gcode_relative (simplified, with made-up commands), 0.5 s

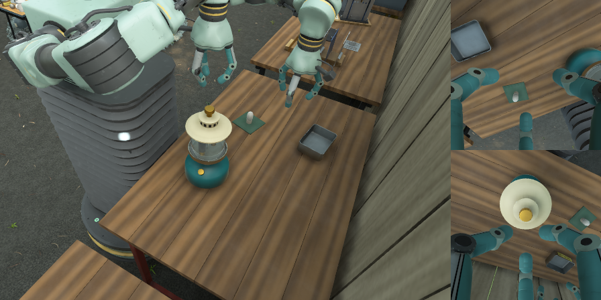R 412 -23 382, 0 0 -100, 17 99 0, 38, tips 0 -27 147, 23 13 147, -23 13 147. L 601 139 302, 0 0 -100, 0 -100 0, 73, tips 0 44 146, 39 -22 146, -39 -22 147. Base. Camera 707 -574 790, -26 63 -73, 88 46 7

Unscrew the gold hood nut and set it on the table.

T1 G91 G1 X1.3 Y-1.0 Z-54.3 A0.0 B-0.5 C0.0 S37.5
T2 G91 G1 X0.0 Y0.0 Z0.0 A0.0 B0.0 C0.0 S73.3
